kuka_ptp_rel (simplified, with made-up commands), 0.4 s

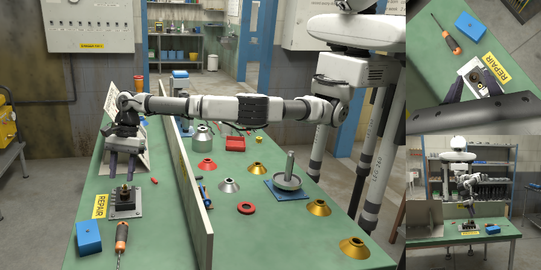R joints -22 99 100 63 98 89 -99, 924 -32 122, 19 31 -93, 84 -54 -1, 46. Torso joints 679. Base. Camera 952 825 608, -29 -88 -38, -95 30 3

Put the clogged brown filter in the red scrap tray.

PTP_REL {A1 1.86, A2 -0.43, A3 0.73, A4 0.68, A5 0.19, A6 1.90, A7 -8.16}
